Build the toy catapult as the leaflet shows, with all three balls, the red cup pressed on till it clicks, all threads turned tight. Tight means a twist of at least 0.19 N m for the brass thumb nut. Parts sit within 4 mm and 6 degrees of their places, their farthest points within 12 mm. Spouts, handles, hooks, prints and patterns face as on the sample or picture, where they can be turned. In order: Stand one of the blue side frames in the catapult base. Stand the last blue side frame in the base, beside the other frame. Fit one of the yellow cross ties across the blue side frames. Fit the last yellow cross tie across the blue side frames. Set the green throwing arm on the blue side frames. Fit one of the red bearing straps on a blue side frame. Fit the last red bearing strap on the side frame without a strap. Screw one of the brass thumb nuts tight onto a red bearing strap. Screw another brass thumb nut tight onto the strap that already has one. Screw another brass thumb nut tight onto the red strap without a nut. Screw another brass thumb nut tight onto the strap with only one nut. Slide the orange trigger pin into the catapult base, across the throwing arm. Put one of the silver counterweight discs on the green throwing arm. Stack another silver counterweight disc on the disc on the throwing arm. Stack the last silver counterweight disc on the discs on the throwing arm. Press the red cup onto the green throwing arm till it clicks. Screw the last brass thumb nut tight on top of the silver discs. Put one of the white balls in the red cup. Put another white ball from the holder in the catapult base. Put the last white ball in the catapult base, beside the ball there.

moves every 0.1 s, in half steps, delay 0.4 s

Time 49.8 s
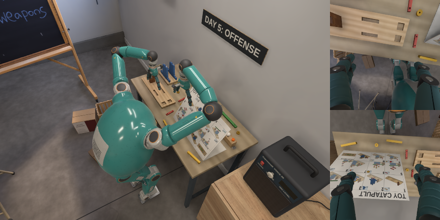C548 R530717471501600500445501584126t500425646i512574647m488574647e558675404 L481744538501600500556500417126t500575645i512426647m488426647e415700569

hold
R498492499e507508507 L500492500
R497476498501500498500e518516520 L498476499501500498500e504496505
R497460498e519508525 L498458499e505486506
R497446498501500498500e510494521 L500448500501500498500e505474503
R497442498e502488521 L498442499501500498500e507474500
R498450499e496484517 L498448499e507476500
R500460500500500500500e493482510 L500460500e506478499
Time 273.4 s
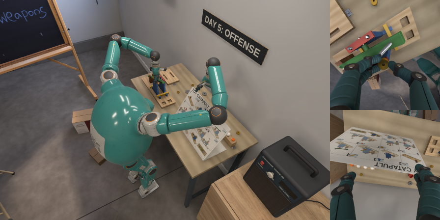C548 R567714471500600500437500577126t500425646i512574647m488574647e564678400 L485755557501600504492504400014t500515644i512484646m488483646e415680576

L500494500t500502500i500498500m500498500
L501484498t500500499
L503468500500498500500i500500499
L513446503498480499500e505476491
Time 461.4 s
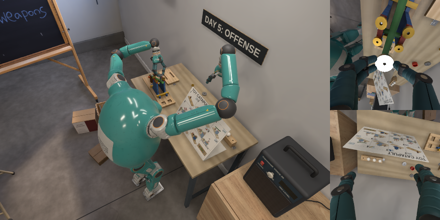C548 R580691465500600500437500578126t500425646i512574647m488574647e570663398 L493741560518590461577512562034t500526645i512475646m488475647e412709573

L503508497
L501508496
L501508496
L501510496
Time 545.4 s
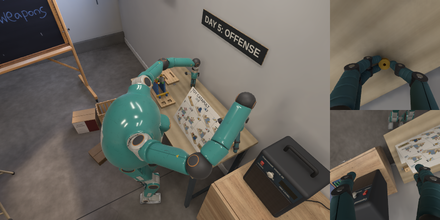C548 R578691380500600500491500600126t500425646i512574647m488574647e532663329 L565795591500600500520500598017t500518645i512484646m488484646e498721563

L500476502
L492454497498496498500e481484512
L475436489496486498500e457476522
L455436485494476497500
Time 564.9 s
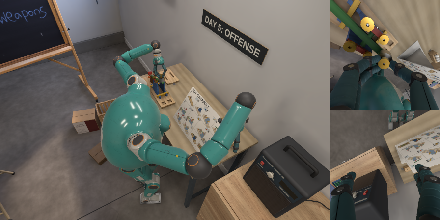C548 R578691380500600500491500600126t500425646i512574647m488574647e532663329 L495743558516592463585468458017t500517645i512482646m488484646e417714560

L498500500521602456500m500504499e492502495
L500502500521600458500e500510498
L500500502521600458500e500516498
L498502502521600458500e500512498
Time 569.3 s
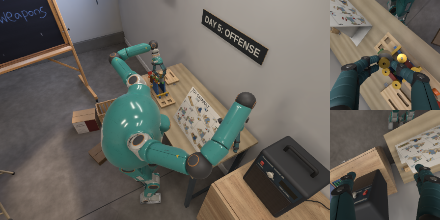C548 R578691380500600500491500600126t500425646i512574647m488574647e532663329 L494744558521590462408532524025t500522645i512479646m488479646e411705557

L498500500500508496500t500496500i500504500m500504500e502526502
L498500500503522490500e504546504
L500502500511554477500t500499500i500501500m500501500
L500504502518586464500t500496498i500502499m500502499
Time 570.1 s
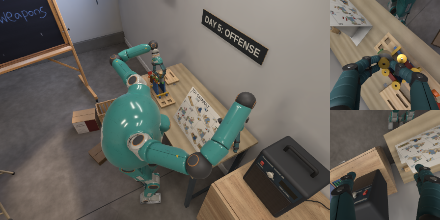C548 R578691380500600500491500600126t500425646i512574647m488574647e532663329 L493744558521589461416537539021t500519646i512481647m488482647e412710557

L502500500523606456500e508492505
L502500500521606456500t500495498i500506498m500505499e506486505
L502500500521604456500e506492505
L502500500521604456500e500488502
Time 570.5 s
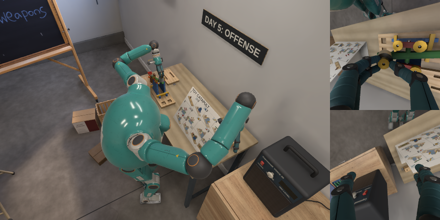C548 R578691380500600500491500600126t500425646i512574647m488574647e532663329 L494744558520589459481544588018t500517645i512481646m488483646e416717559

L502500498523604456500e502490502
L500500498523606456500t500493497m500505498e504496502
L500500500521604456500t500492497i500507498m500506498e498496500
L500500498521604456500e500502500
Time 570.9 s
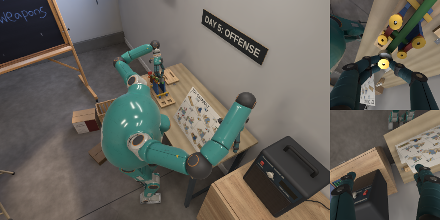C548 R578691380500600500491500600126t500425646i512574647m488574647e532663329 L495744558517590459561523576018t500517645i512482646m488483646e417716560

L500500498521604454500e498502498
L500500500521606454500t500491497m500506498e496508498
L498500500523606456500t500492497i500506498e496506498
L498500500523604456500t500491497i500507498e498510498
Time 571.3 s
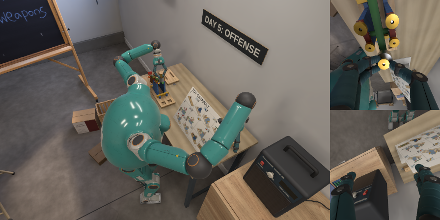C548 R578691380500600500491500600126t500425646i512574647m488574647e532662329 L495744558515591461599487510017t500517645i512482646m488483646e417714560

L498500500521606456500t500494498i500504499m500504499e492506495
L498500500521606456500t500493498i500505499e494510495
L498502500521604456500e496516496
L498500500521604454500t500492497m500505498e496512496
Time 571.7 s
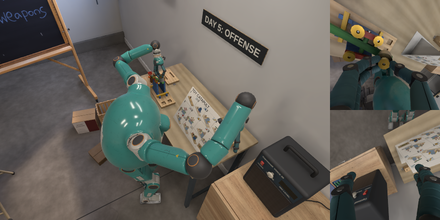C548 R578691380500600500491500600126t500425646i512574647m488574647e532662329 L494744558516592464567463436017t500517645i512483646m488484646e417715560

L498502500521604456500t500494498i500504499m500504499e496512496
L498502502521602458500e498506498
L500502502521602458500
L500502502521600458500e508536499
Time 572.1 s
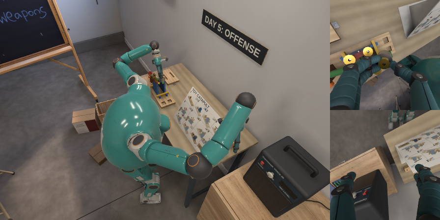C548 R578691380500600500491500600126t500425646i512574647m488574647e532663329 L494744557519592465489466406017t500517645i512482646m488483646e416718559

L500502502513568471500
L500500500505528488500t500493497i500506498
L500500500t500492497m500505498
Lt500494498i500505498m500504499
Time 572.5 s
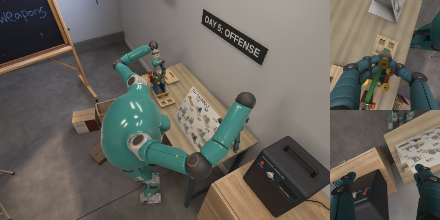C548 R578691380500600500491500600126t500425646i512574647m488574647e532663329 L494744558521591464420495440017t500517645i512482646m488483646e416721558

L500500500500500500500t500495498i500504499m500503499
L500500500500498500500t500498500i500502500m500501500e496490500
L500500500498492504500t500501500i500499500m500499500e490478499
L500498500492464515500t500502500i500498500m500498500e484456498
L502498500487430531500i500497500m500498500
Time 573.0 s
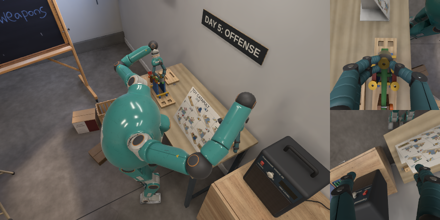C548 R578691380500600500491500600126t500425646i512574647m488574647e532663329 L494744558521590463409505458017t500517645i512482646m488483646e417724558

L502498498482410538500t500501500i500498500
L502498498480402540500i500499500m500499500
L502498498479400542500
L502498500479398542500
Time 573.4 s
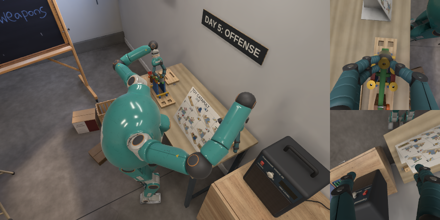C548 R578692380500600500491500600126t500425646i512574647m488574647e532663329 L494744558521591463415499448020t500519645i512481647m488482646e415719558

L502500500479396544500e500470500
L504500500479394544500e506492505
L504500502479394544500e508504505
L502500502479394544500t500501500m500499500e508502505
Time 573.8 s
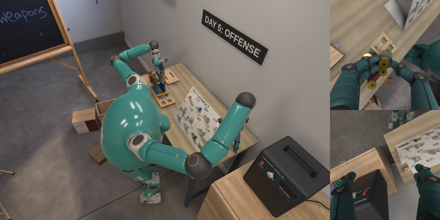C548 R578691380500600500491500600126t500425646i512574647m488574647e532663329 L494743558519592465473470408023t500520645i512479647m488481646e413710558

L502502502477396544500e508504505
L502500502477394544500e504496502
L500502502479394546500e504500502
L500502502479394546500e500500500
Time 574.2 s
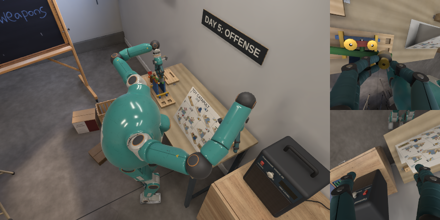C548 R578691380500600500491500600126t500425646i512574647m488574647e532663329 L495743558517592465555461426023t500520645i512479647m488480646e414707559

L500500502479396544500t500501500e500502500
L498500504479394544500e500504500
L498500502479394544500e496500498
L498502502477394544500e496498498
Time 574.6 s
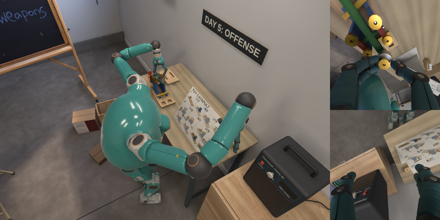C548 R578692380500600500491500600126t500425646i512574647m488574647e532663329 L495744558516591462598481495024t500521645i512479647m488480646e415707559

L498502502477394544500e492496495
L498500500479394544500e496504498
L498502500479396546500e496500498
L498500500479398542500e494504495
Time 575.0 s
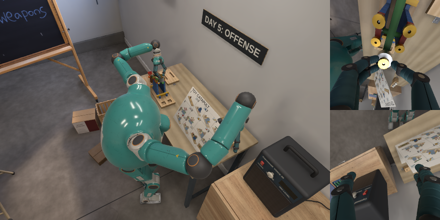C548 R578691380500600500491500600126t500425646i512574647m488574647e532663329 L495744559517590460573516567025t500522645i512479647m488479646e415707559

L498500500479398542500
L498500498479400542500e492498495
L498500498479400542500
L498500498479400542500e496500498
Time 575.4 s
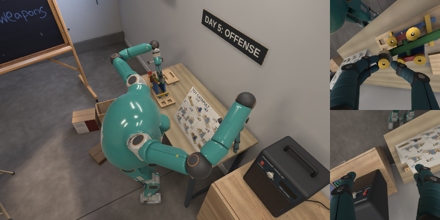C548 R578691380500600500491500600126t500425646i512574647m488574647e532663329 L494744559519590460497542591025t500522645i512479647m488479646e414707558

L498498498480410538500
L500500500488444523500
hold
hold
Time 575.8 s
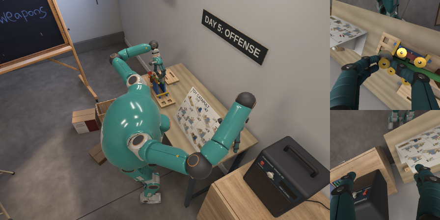C548 R578691380500600500491500600126t500425646i512574647m488574647e532663329 L494744558521590461425541553025t500522645i512479647m488479646e412706557

Li500501500
L498500500502508496500t500499500
L498500498505522490500t500495499i500504499m500504499
L500500500511554477500t500499500i500501500m500501500
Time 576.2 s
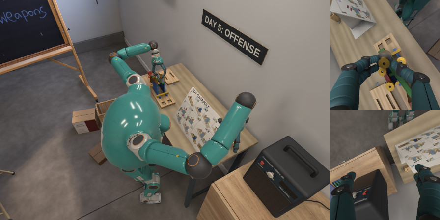C548 R578691380500600500491500600126t500425646i512574647m488574647e532663329 L494744558522590462405528512025t500522645i512479647m488479646e411704557

L502502502518586464500t500496499i500504499m500504499
L502502502521602458500t500493497i500507498m500506498
L502500502521604456500t500490496i500509497m500508497
L502500502523606456500m500506498
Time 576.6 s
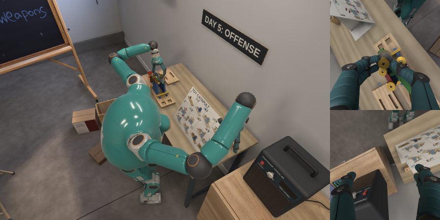C548 R578691380500600500491500600126t500425646i512574647m488574647e532663329 L493744558522590462407531519023t500520645i512480647m488480646e411706556

L502500500523606456500t500491497i500509497m500507498e517520508
L502500500521606456500e508500505
L502500500521604456500e506490505
L502498500523606456500i500508498e500484502
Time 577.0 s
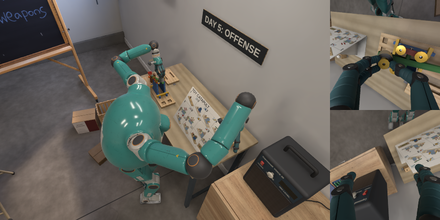C548 R578691380500600500491500600126t500425646i512574647m488574647e532663329 L494744558520589459454545577018t500517644i512482646m488483645e414714558

L502498498523606454500e504490502
L502500498521604456500e504496502
L502498498521606456500e500494502
L500500498523606456500e504500502
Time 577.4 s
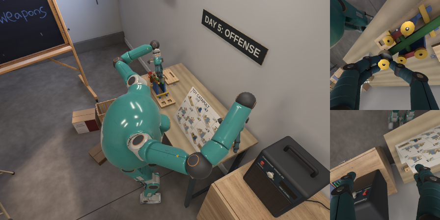C548 R578691380500600500491500600126t500425646i512574647m488574647e532663329 L494744558518590459536533587017t500517644i512483646m488483645e417716560

L500500498521604456500e502502500
L500498498521604456500e498506498
L500500498521606454500e496498498
L498500498521606454500e492508495
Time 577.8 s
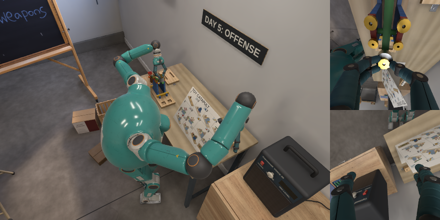C548 R578691380500600500491500600126t500425646i512574647m488574647e532663329 L495744558516591461594499535017t500517644i512483646m488483645e417714560

L498500498521606454500e492504495
L498500500521606456500e498512498
L498500500521602456500e494512495
L498500500518594460500e494506495
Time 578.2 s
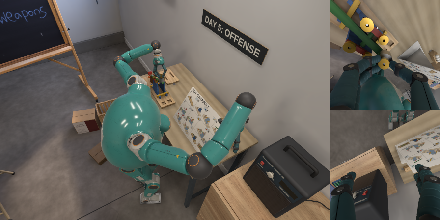C548 R578692380500600500491500600126t500425646i512574647m488574647e532663329 L495744558516592463585468458017t500517644i512483646m488483645e417715560

L498500500518584466500e490492495
L498500500518578468500e496500498
L498500500516578467500e494504497
L498502502516578467500e496502498
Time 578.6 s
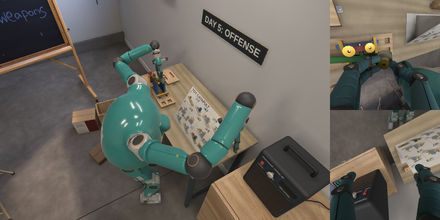C548 R578691380500600500491500600126t500425646i512574647m488574647e532662329 L494744557519592465517462409017t500517644i512483646m488484645e416717559

L498502502516578467500
L500500502516578467500
L500500502515574469500e510528501
L500500502510546481500
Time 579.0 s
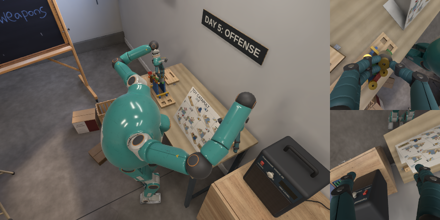C548 R578691380500600500491500600126t500425646i512574647m488574647e532662329 L494744557520591465453478415017t500517644i512483646m488484646e415717558

L500500500
hold
Li500508497m500505499
Lt500493498i500506498m500503499
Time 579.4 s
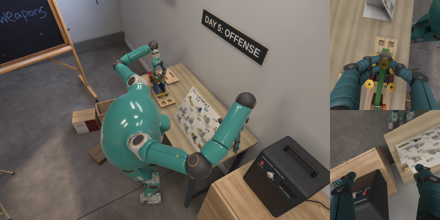C548 R578691380500600500491500600126t500425646i512574647m488574647e532663329 L494744558521591464412502453017t500518644i512483646m488484645e416722558

L500500500498498500500t500498499i500502499m500501499
L500500500498490504500t500501500i500499500m500499500
L500498498492462517500t500502500i500498500m500498500
L500496498487434529500
L500498498482420534500e488462499
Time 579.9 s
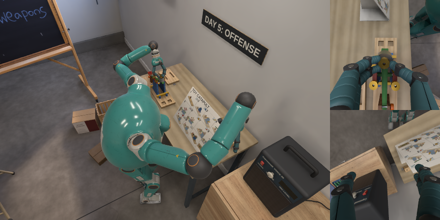C548 R578691380500600500491500600126t500425646i512574647m488574647e532663329 L494744558521591464409505459017t500518645i512483646m488484646e416722558

L502500498482416534500
L502500500484416535500
L502498500484424533500
L500498500490454519500
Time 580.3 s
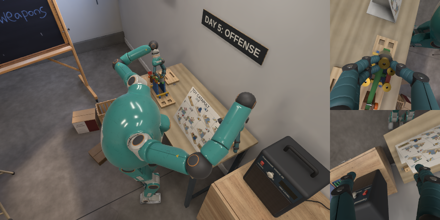C548 R578691380500600500491500600126t500425646i512574647m488574647e532663329 L494744558521591464429489431022t500520645i512481647m488482646e415719558

L500500500497482506500
hold
hold
L502500498t500498501i500504500m500502501
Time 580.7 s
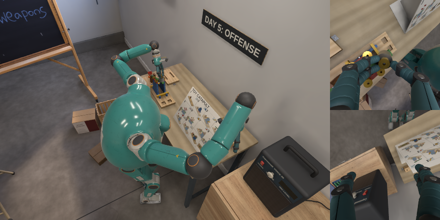C548 R578691380500600500491500600126t500425646i512574647m488574647e532663329 L494743558519592465482468407022t500520645i512480647m488481646e414711558

Lt500497501i500505500m500503501
Lt500496501i500505500m500498501
L500500498t500495498i500504498m500504498
Lt500482491i500514494m500515494
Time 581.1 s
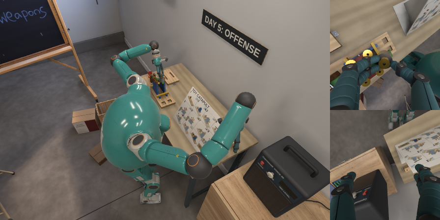C548 R578691380500600500491500600126t500425646i512574647m488574647e532663329 L494743557520592465486467407022t500520645i512480647m488481646e413711558

L500500498500502500500t500475487i500520491m500522491
L500500500502512496500t500477488e500498500
L500500500505524490500
L500500500505528488500t500478489i500520492
L500500500505530487500t500476488i500521491m500520492
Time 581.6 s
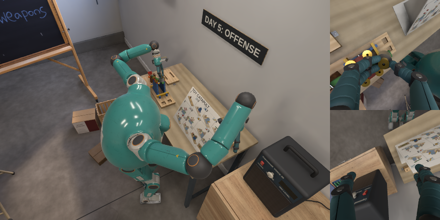C548 R578691380500600500491500600126t500425646i512574647m488574647e532663329 L494743557520592465485468407017t500517645i512483646m488482646e413711558

L502498500505530487500t500473485i500524489m500523490
L502498500505528488500t500470483i500526488m500526488
L500500498503516492500t500469481i500527487m500527487
L500500498500506498500
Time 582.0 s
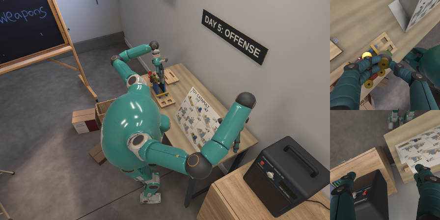C548 R578691380500600500491500600126t500425646i512574647m488574647e532663329 L494744557519592465471471409015t500516644i512484646m488483646e414712558

hold
hold
L502498500502508496500
L500498500503516492500
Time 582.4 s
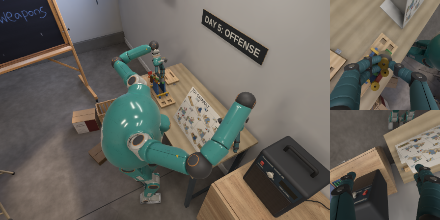C548 R578691380500600500491500600126t500425646i512574647m488574647e532663329 L494744557520591465453478415014t500515644i512484646m488484646e414715558

L500498498503520490500e500504500
L500498498505522492500
L500500498505522492500
L500500498503520492500
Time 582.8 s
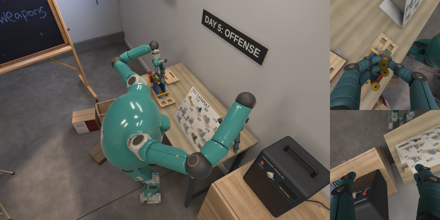C548 R578691380500600500491500600126t500425646i512574647m488574647e532663329 L494744557520591465450479416014t500515644i512484646m488484646e414715558

L500498500503512494500
hold
hold
L500498498500510496500
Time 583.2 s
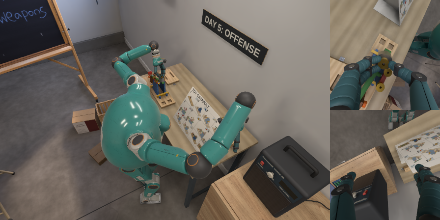C548 R578691380500600500491500600126t500425646i512574647m488574647e532663329 L494744557521591464437485424014t500515644i512484646m488484646e415716558

L500498498503518492500
L500498498505520492500
L500498498505522492500
L500498500503522490500
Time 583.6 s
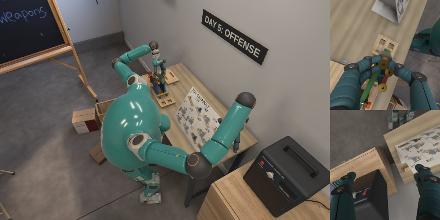C548 R578691380500600500491500600126t500425646i512574647m488574647e532663329 L494744557521591465433487427014t500515644i512484646m488484646e415717558

L500498500503520490500
hold
L500498498502506498500
hold
